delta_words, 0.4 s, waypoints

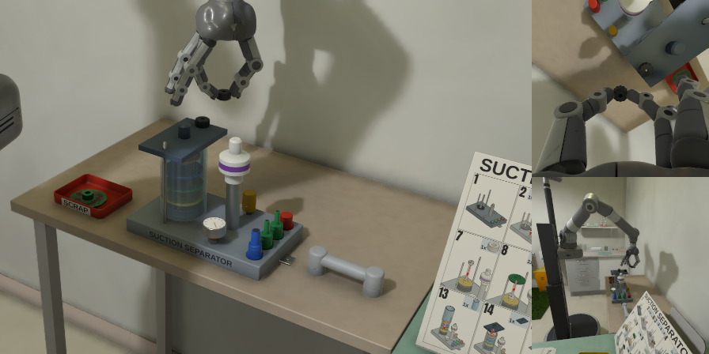R -48 533 1358, 1 100 1, -96 1 -28, 20, tips 0 -23 175, 30 98 176, 0 21 178, -30 98 176. Base. Camera 782, 3 47 88, 100 -6 0

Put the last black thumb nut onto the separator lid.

R left 76 up 12 near 124 tipleft 1 close 14t500507498i500500500m500489496r500500500 B500500500
